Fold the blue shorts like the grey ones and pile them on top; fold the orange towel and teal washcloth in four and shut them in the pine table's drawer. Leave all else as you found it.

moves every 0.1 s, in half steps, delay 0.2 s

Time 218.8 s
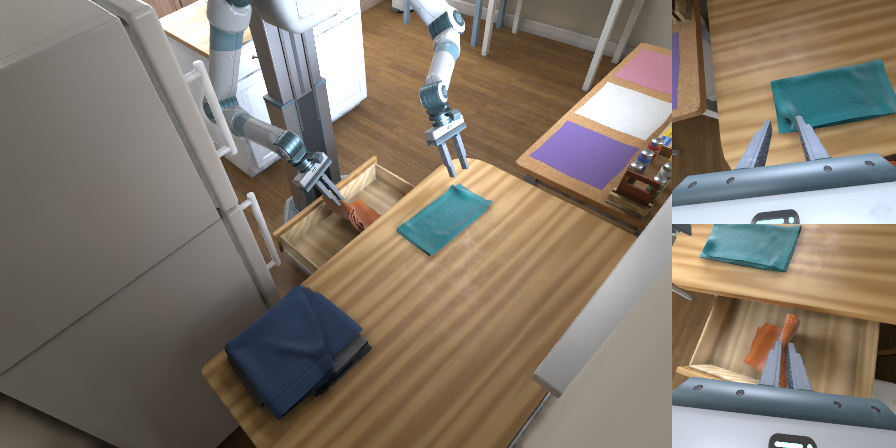C550 R472764493549586487439523424011e377703560 L572756508530586459420500440045e574686617

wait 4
R501498502
hold
hold
hold
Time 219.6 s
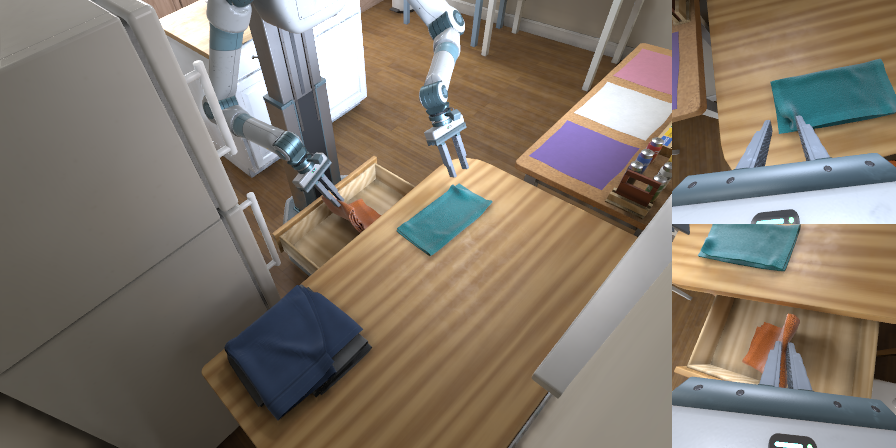C550 R472764493548587487439523424011e377703559 L572756508530586459420500440045e574686617

R493504496
R485514489499502502500e502502499
R475526478498502501500
R469536472497502503500
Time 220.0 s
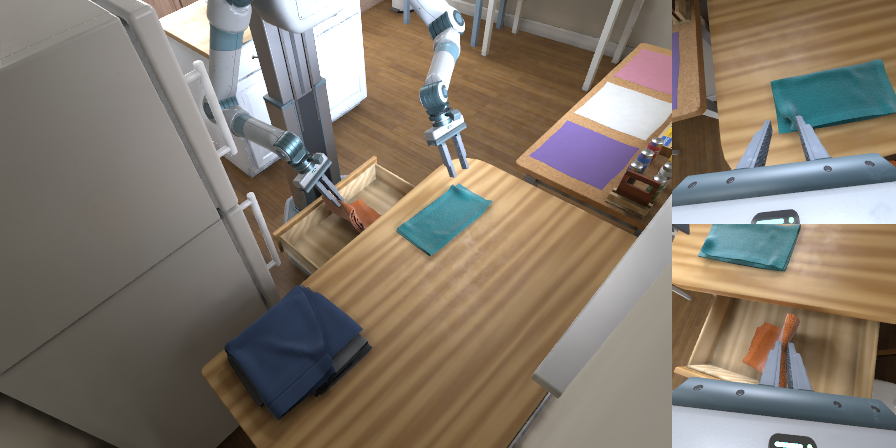C550 R471765492548587487438523424011e377703559 L572756508530586459420500440045e574686617

R464544468497502503500
R462546466497502503500
R462548466497504503500
R462548466494504505500
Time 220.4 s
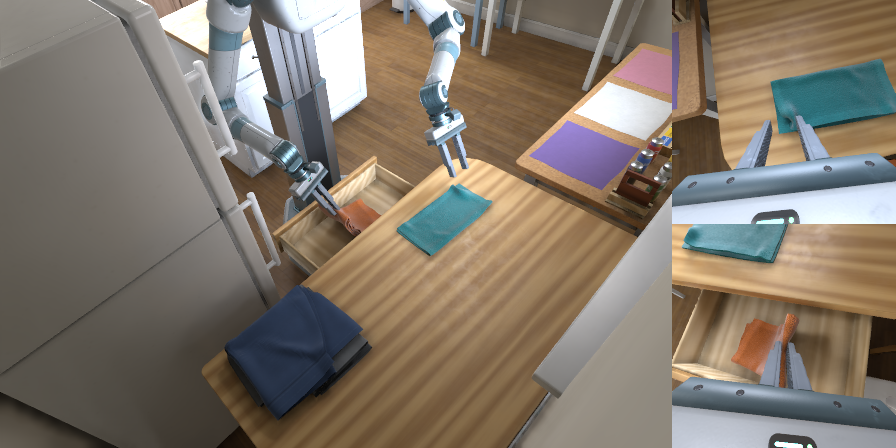C550 R467771488547587485438521425011e376703558 L572756508530586459420500440045e574686617

R464548468
R464550468494504505500
R464550468494504505500
R464552468494504506500
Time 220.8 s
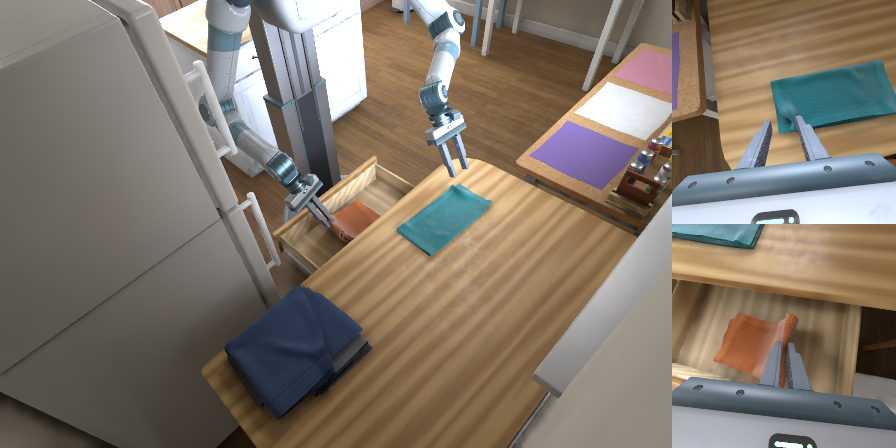C550 R461779482545588483436518425011e375703555 L572756508530586459420500440045e574686617

R464552468494504506500
R466552469493504508500
R466552469493506508500
R467552471493506508500e523510494
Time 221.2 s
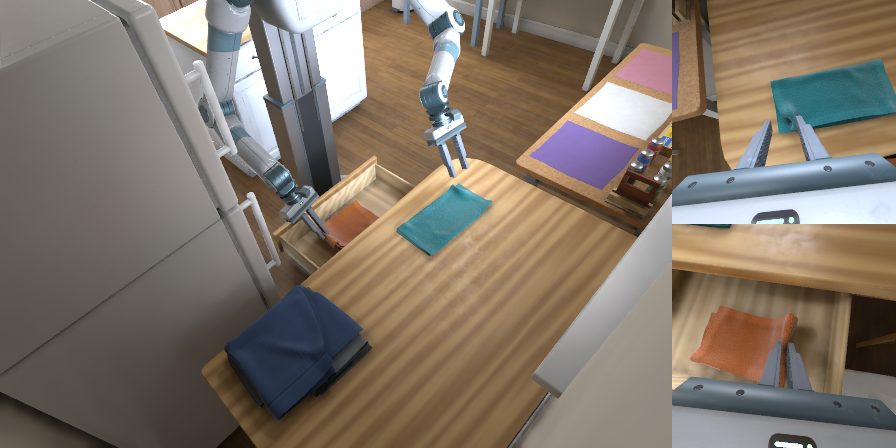C550 R455789476541588479434513426011e375703552 L572756508530586459420500440045e574686617

R472546477494504506500
R478536483494504506500
R486520490
hold
